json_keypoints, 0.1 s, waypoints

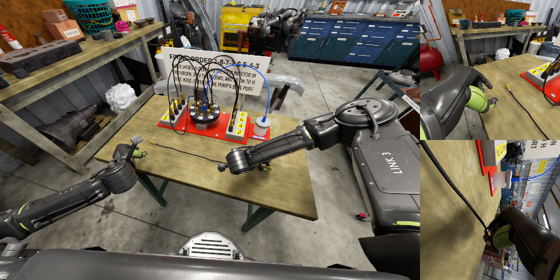R 407 -218 55, -16 -71 -69, 98 -22 0, 1, tips 16 35 124, 16 58 125, 6 45 63, -10 42 56, -22 42 51. L 423 310 106, 63 -14 -76, -38 -91 -15, 14, tips 15 -26 124, 15 -67 125, 7 -44 74, -10 -40 66, -21 -40 59. Base. Head 3 49. Camera 100 6 570, 65 4 -76, 6 -100 0
{"right": {"points": [425.3, -133.5, 137.7, 396.4, -216.1, 54.9, 416.9, -220.6, 54.9], "thumb": [15.7, 35.5, 123.5], "index": [15.8, 58.1, 125.0], "middle": [6.3, 44.9, 62.8], "ring": [-10.4, 42.4, 56.1], "little": [-21.8, 41.5, 51.0]}, "left": {"points": [347.4, 326.7, 197.3, 416.7, 294.5, 103.3, 429.7, 325.3, 108.3], "thumb": [15.2, -26.4, 124.0], "index": [15.4, -66.9, 125.4], "middle": [6.5, -43.6, 74.0], "ring": [-10.3, -40.3, 66.3], "little": [-21.4, -39.6, 59.1]}, "base": [0.0, 0.0, 0.000], "head": [0.056, 0.861]}

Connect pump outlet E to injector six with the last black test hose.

{"right": {"points": [425.9, -133.7, 138.0, 397.8, -214.9, 53.6, 417.4, -219.2, 53.7], "thumb": [20.1, 62.5, 111.5], "index": [21.6, 31.1, 112.1], "middle": [6.3, 44.8, 63.4], "ring": [-9.7, 41.9, 56.4], "little": [-21.4, 41.5, 51.0]}, "left": {"points": [375.6, 325.8, 214.2, 428.5, 306.7, 106.9, 447.1, 333.3, 116.7], "thumb": [15.3, -26.2, 124.1], "index": [15.3, -67.2, 125.4], "middle": [6.5, -43.5, 74.0], "ring": [-10.3, -40.4, 66.5], "little": [-21.1, -39.6, 59.1]}, "base": [0.1, -0.5, 0.000], "head": [0.053, 0.861]}
